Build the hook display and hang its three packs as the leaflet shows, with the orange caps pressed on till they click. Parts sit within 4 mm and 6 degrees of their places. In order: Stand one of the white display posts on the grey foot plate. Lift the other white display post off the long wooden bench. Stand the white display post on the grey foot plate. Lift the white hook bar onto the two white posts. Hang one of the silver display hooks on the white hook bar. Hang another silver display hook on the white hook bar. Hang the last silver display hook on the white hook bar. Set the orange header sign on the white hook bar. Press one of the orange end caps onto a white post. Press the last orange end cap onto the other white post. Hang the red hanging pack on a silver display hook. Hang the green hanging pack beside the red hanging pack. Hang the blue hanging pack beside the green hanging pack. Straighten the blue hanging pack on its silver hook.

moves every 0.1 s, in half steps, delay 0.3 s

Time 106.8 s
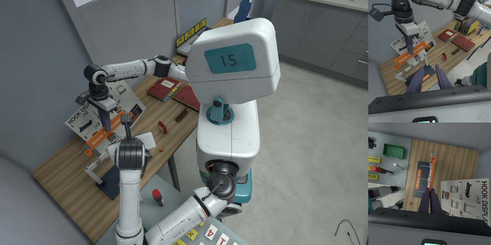C552 R402675376485597481420500560005e465638432 L445649352474571566593500536038e457661262

R496518495
R498510499
R499506502
hold
hold
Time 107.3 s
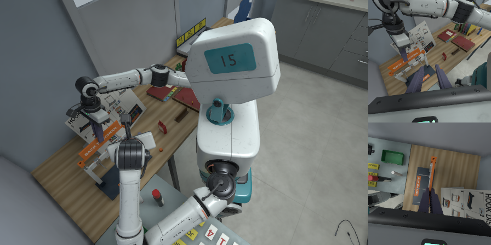C552 R398680369484597480420500560005e464640427 L445649352474571566593500536038e457661262

hold
hold
R502502501498500499500
R502504501
R503506499
R501508498
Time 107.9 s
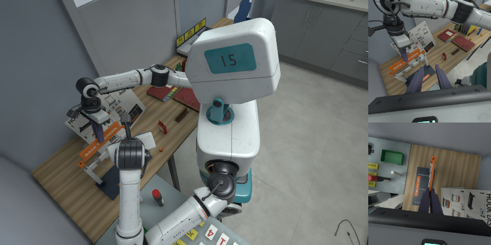C552 R398681370485597479420500560005e464640427 L445649352474571566593500536038e457661262

R500510500
R500510500
R500510500
R500510500
R500510500
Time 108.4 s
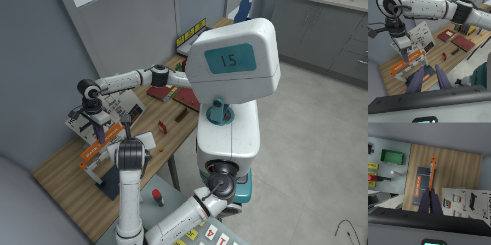C552 R398683370485597479420500560005e464642429 L445649352474571566593500536038e457661262

R500510500
R500510500
R502510501
R502510501
R500508500
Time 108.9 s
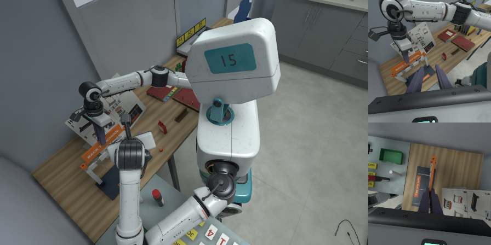C552 R398686369485597479420501560005e463643429 L445649352474571566593500536038e457661262

R500508500
R500510500
R500510500
R500508500
R500504500
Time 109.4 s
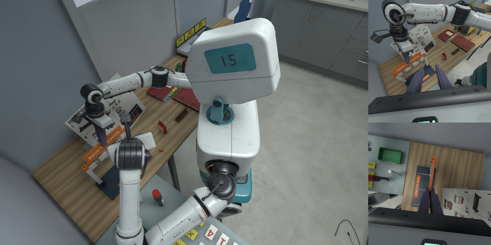C552 R398689370485597479420500560005e463645431 L445649352474571566593500536038e457661262

hold
hold
R500500500500500500519
hold
R502498501
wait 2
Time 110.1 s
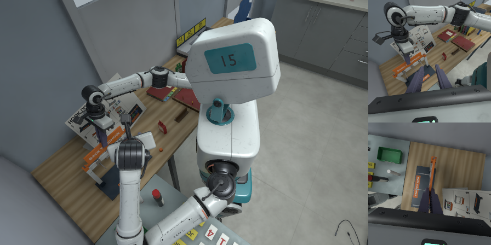C552 R398690370484596479420500560005e463646432 L445649352474571566593500536038e457661262

hold
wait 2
R500494500 L500510500497498501500
R502484501 L498522499495496502500
R503472504 L497540496490494502500
R503460506 L498556495485492503500e512500481
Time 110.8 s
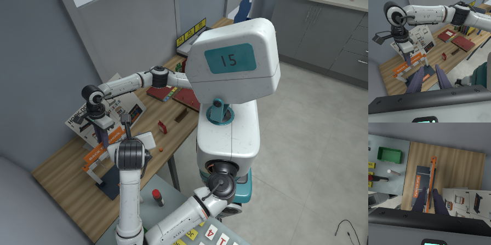C552 R398689370485596479420500560024e463645431 L445650352474571565593501537038e457662262

R505450507 L497562496485492503500e516496479
R507444508 L500558496485492503500e506500492
R512450508 L500544496487494502500
R520462513500498500500 L499528497493496501500
R537482519497494501500 L500512500
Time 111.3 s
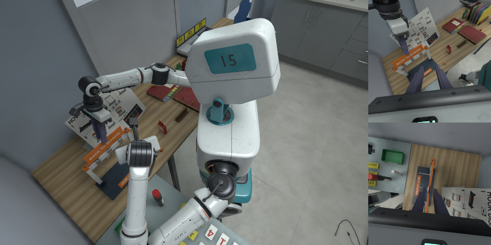C552 R399677371484596479420500560024e464639430 L444665351467578554590508543038e460662259

R555504524495492502520 L500504500
R570526530495492502500
R580538533495490502500
R584544533492488503500
R586548534492486503500
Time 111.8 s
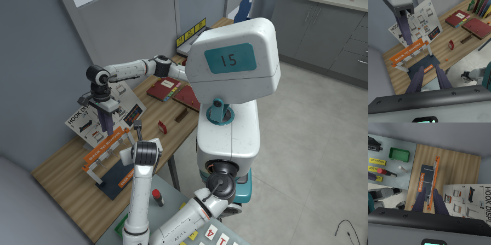C552 R412675377484595475417500556024e467641447 L444669351466579551589510544038e460663259

R583554532493486501500
R576558531494488499500
R570566530493488501500
R566572530493488501500
R565574531493488501500
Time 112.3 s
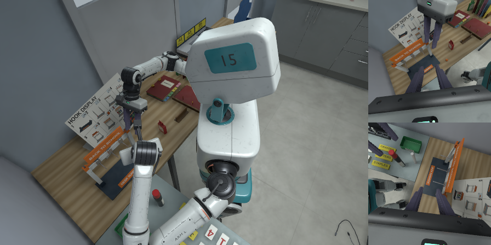C552 R434688386484593467411501546044e476654471 L444668351466579551589510544038e460663259

R563574530493488501500
R559576529495488502500
R551578527495488502500
R536580521493486501500
R517584515494488503500
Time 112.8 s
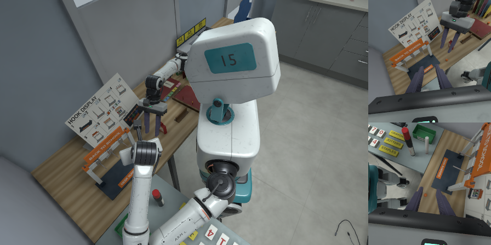C552 R452709395485590459406501535044e493668488 L444668351466579551589510544038e460663259

R498586508494490503500
R487582502495490502500
R484570496497494501500e501524494
R488556492e495518493
R494538495500500500500 L500500500
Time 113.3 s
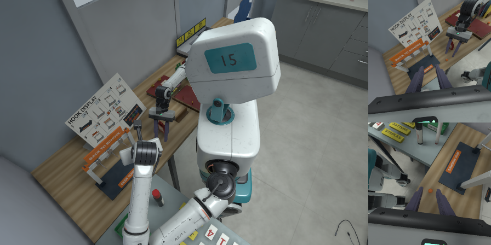C552 R455732398488587452403500524044e505679493 L444668351466579551589510544038e460663259

R497520496
R499508497
hold
hold
hold
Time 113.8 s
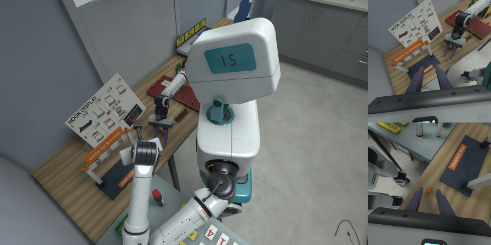C552 R454742397489587451403500523044e504682492 L444668351466579551589510544038e460663259

R500504500
R498510499499498502500
R497520494
R497526492
R498528490
R498524490
